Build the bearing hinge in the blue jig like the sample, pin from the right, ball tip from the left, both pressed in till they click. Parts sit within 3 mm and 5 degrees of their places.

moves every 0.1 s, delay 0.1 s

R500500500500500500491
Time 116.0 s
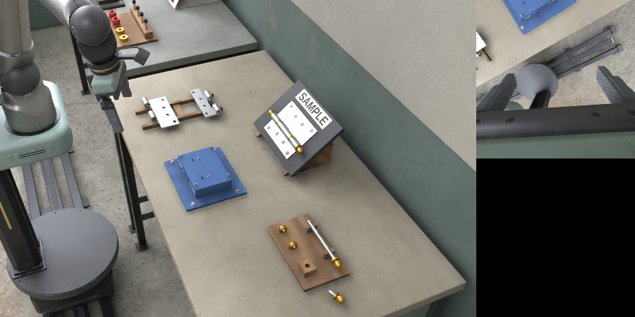C543 R433692491513599508498508400110e364630553

R507501504500500498500
R519504510501500494500
R532506518501499490500
R543508524502499486500
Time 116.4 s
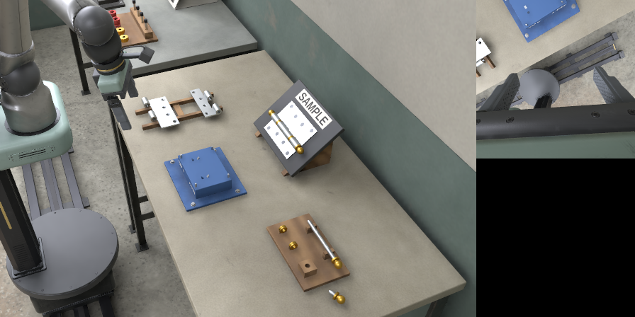C543 R439693494519598508499509400101e364630553

R550509530502499484500
R552509532503500483500
R553507535504502483500
R551506537504503483500
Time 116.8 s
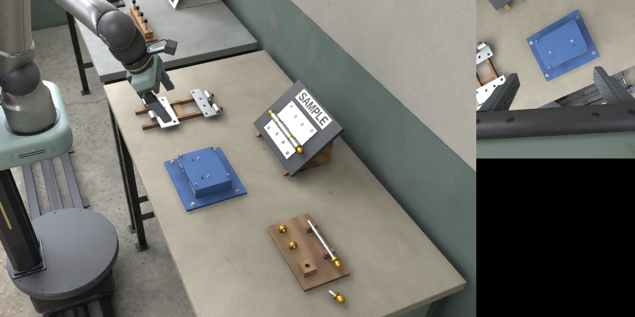C543 R461697507542590512502513401101e366630555

R549506540504504482500
R547505541505506483500
R545505542507509484500
R542506545508511484500
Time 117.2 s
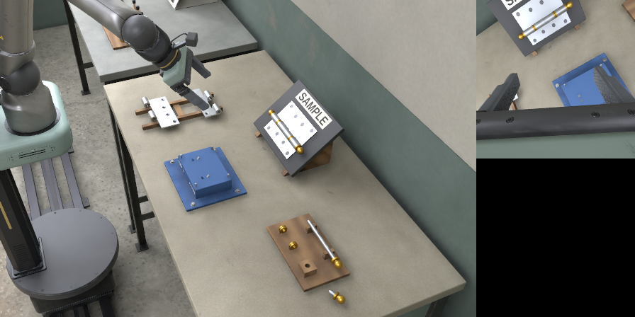C543 R482699525564576514498520402101e368630558

R536508547508514485500
R531512548509518487500
R520517545509520491500
R508522539507520496500e504501501
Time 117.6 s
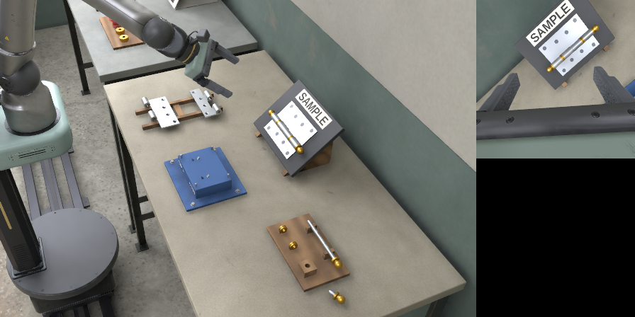C543 R497703545580560506481534408101e370630561

R498525535506520499500e504502496
R487530532505522502500e505502504
R474535531503523506500e506501515
R463537528500523509500
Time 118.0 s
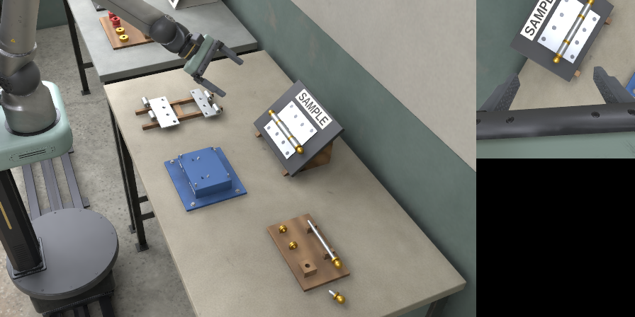C543 R494716561578560485453541422101e372631562

R456536523498521511500
R451533519496519513500
R447529515494517514500
R443524513492515515500
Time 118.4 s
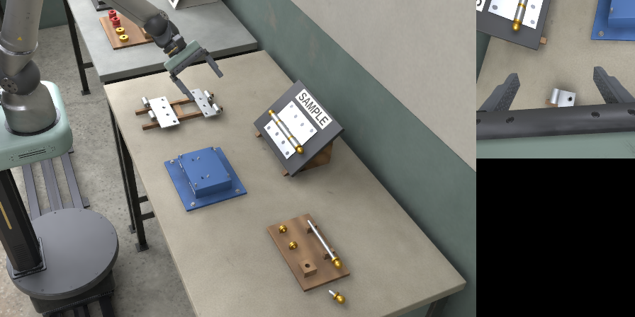C543 R474731571558571461425528440101e374631569

R441520511491514515500
R440516509490513515500
R444515507490512515500
R458521505493509512500
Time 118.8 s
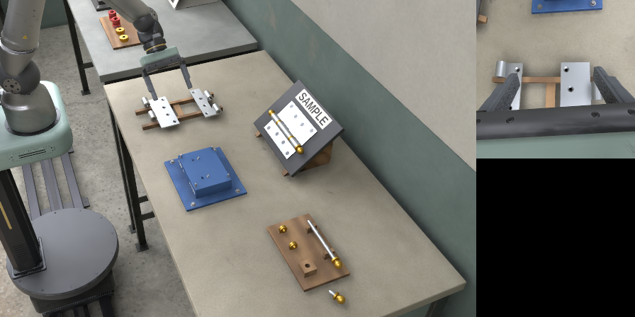C543 R448739575532574441411502455101e375631574

R475528503496505507500
R488529500498502503500
R497524500499501501500
R500514500e515507499
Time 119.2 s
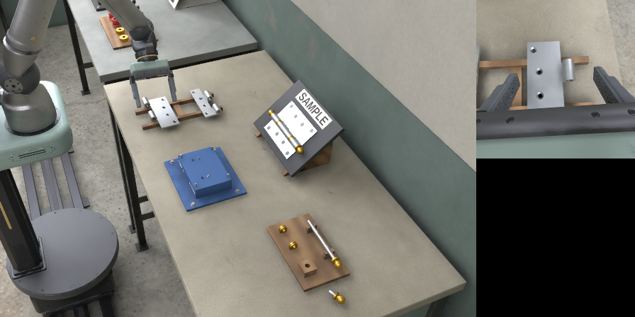C543 R437751576521573435408491461101e384635578

hold
hold
R501500500
hold
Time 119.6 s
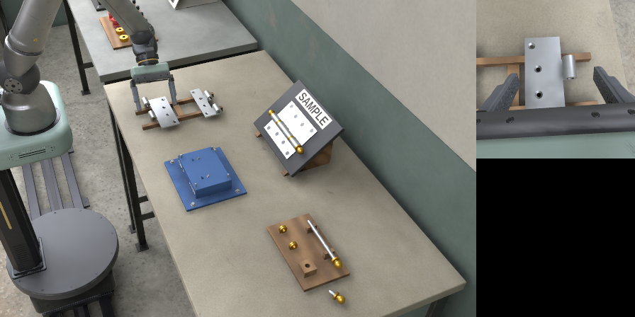C543 R438753577521573434408491462101e388637578

hold
R501494500
R503484499
R504482498
R505487497
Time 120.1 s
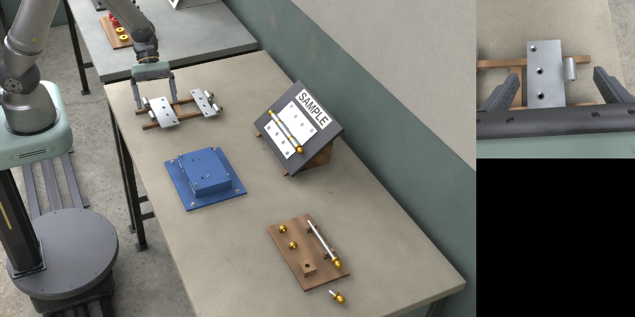C543 R438750576521573435408491461101e385636577

R505499498
R502512499
R500514500
R499507500
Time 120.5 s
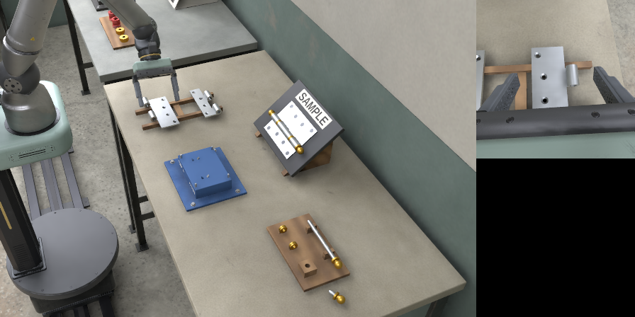C543 R440749575521573435408491462101e385636577

hold
hold
R501506500
R501513500
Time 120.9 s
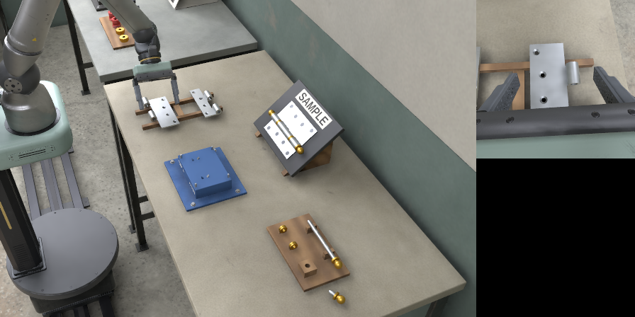C543 R440751575521573434408491462101e386636577

R501515500
R500513500
R500509500
hold
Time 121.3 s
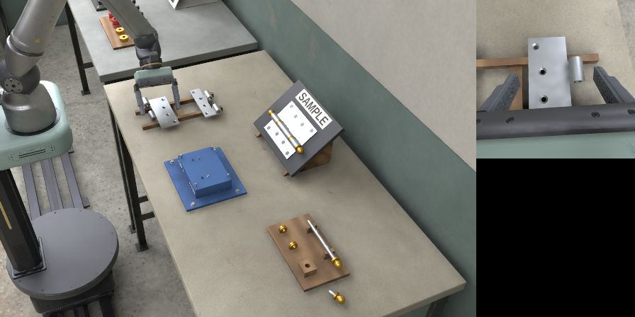C543 R440756575521573434408491462101e391639578

hold
R499500500500500500460
R500500500500500500460
R500500500500500500460
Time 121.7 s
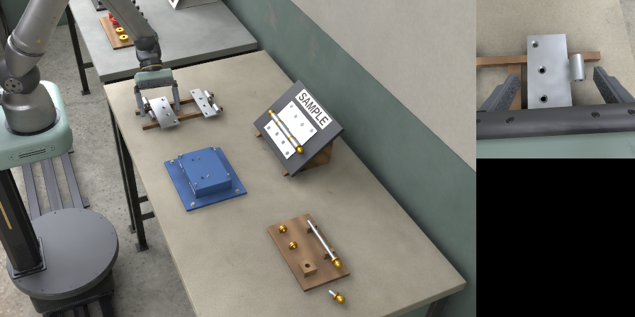C543 R440757575521573434408491462099e392640578

R500500500500500500490
R500498500500500500490
R501488498500500500490
R504477493
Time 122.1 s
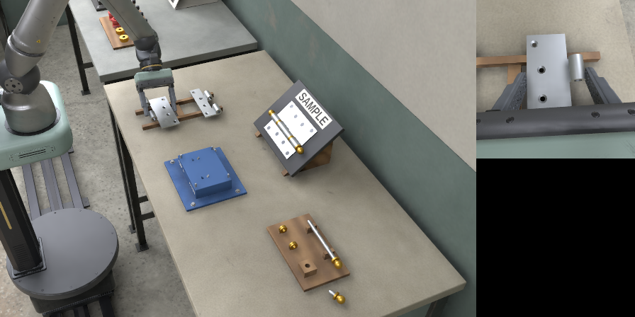C543 R440757575520573435408491461078e392640578

R513478478
R523485463
R528491455e499499480
R528492454
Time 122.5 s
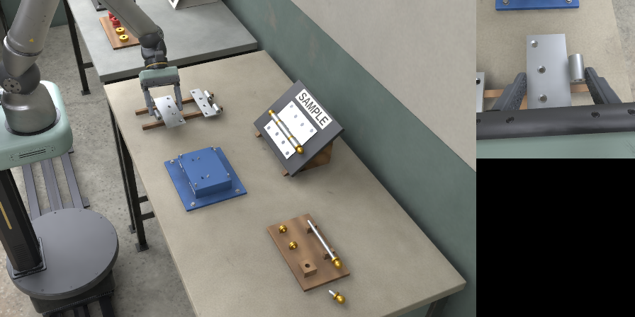C543 R447749564520573435408491462078e386636574

R528494454
R527494454
R528494454
R528495454
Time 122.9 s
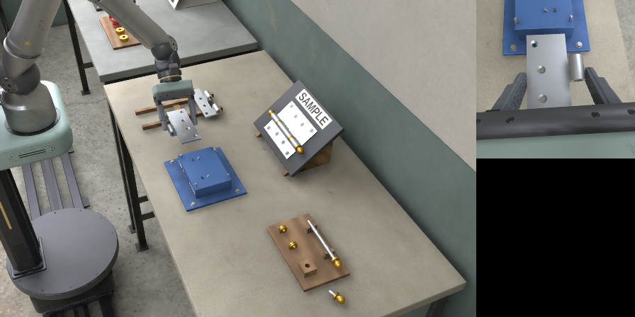C543 R459747543520573435408491462078e388637566

R528497454
R528498454e512511478
R528499455
R526501457
